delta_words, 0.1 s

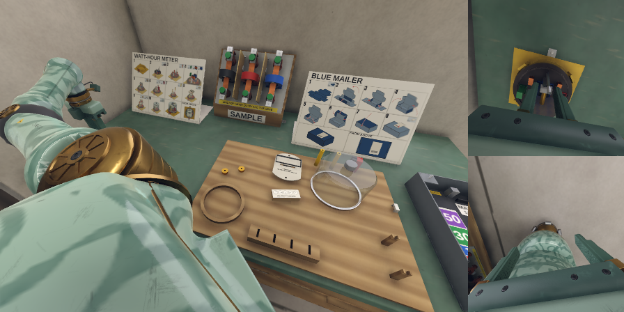R 216 929 -247, -1 100 0, -13 0 -99, 110. L -514 398 551, 0 100 1, 95 0 -30, 31. Base. Head 58 44. Camera 1369, 0 69 72, 100 0 0

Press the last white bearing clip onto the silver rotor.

R right 0 L up 22 tipaway 0 B500500500
